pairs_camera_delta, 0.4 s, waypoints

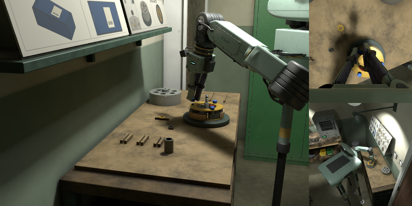R 131 -29 1152, -17 89 41, 68 -19 71, 14. Camera 1244, -1 -96 -27

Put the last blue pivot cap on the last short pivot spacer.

position x=+0 y=+8 z=+2 grip=-6
